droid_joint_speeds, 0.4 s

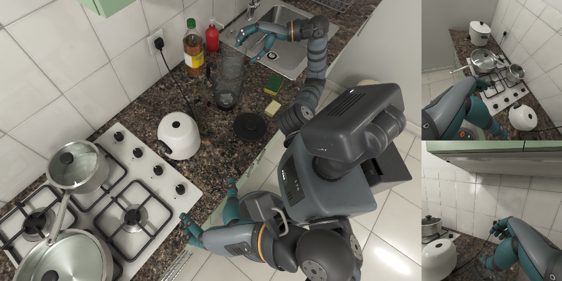R joints 120 133 -43 122 107 -88 39, 189 -427 333, 65 19 -73, 66 -62 43, 57, tips 15 12 124, 21 84 125, 4 84 125, -12 82 122, -27 84 109. L joints 130 48 -63 105 106 -98 124, 361 79 423, 18 -78 -60, -82 -46 35, 96, tips 15 12 123, 21 -106 124, 4 -106 125, -13 -107 122, -28 -104 102. Torso joints 728. Camera 365 181 868, -4 -47 -88, -100 9 0

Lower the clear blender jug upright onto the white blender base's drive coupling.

[0.19, 0.10, -0.23, -0.04, 0.04, -0.12, -0.92, 0.67, 0.001, 0.028, -0.005, 0.000, -0.019, 0.000, 0.000, -0.009, -0.001, 0.000, -0.005, 0.000, 0.001, -0.001, 0.001, 0.00, 0.00, 0.00, 0.00, 0.00, 0.00, 0.00, 0.00, 0.000, 0.000, 0.000, 0.000, 0.000, 0.000, 0.000, 0.000, 0.000, 0.000, 0.000, 0.000, 0.000, 0.000, 0.000, 0.000]
